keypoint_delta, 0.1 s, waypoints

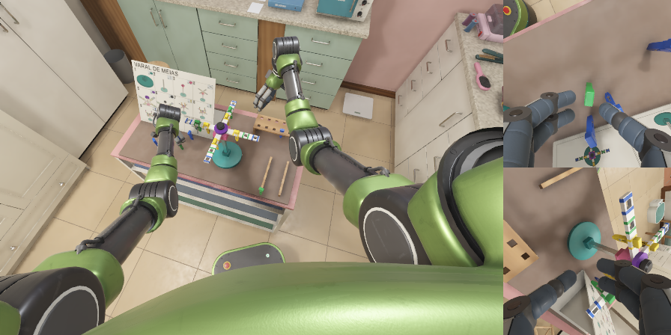R 39 666 606, -48 80 -37, -50 -59 -64, 23, tips 0 -20 145, 12 19 146, -12 19 146. L -350 824 551, 0 100 0, -71 0 70, 26, tips 0 22 146, 12 -21 147, -12 -21 146. Base. Camera 934, 0 90 44, 100 0 0

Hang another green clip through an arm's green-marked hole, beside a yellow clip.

R501500500502503504497498498t500500500i500499500m500500500 L498521501503500497497500504t500496500i500505500m500504500 B500499500
